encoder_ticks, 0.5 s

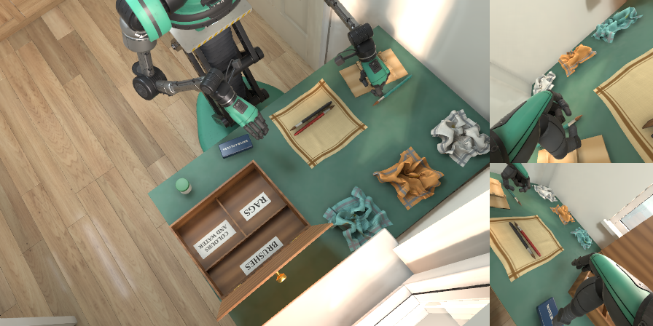R joints 3 19 -18 133 15 -89 10, 393 -116 966, 1 0 -100, 94 35 1, 96, tips 15 -12 123, 21 106 124, 4 106 125, -13 107 122, -28 104 102. L joints 13 34 -11 98 26 -66 15, 520 306 878, -1 1 -100, -100 0 1, 9, tips 17 -30 106, 18 -64 108, 7 -43 74, -10 -40 66, -21 -39 59. Torso joints 344. Base. Camera 946 -360 2203, -34 11 -93, 59 80 -12
2083,2264,1845,3565,2221,1036,2158,96,15,-12,123,21,106,124,4,106,125,-13,107,122,-28,104,102,2195,2433,1928,3167,2348,1295,2216,9,17,-30,106,18,-64,108,7,-43,74,-10,-40,66,-21,-39,59,344,0,0,2048

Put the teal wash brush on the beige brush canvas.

2083,2264,1845,3565,2221,1036,2158,96,15,-12,123,21,106,124,4,106,125,-13,107,122,-28,104,102,2273,2464,1950,2929,2471,1418,2040,11,17,-29,106,18,-65,108,7,-43,74,-10,-40,66,-21,-39,59,344,0,0,2048
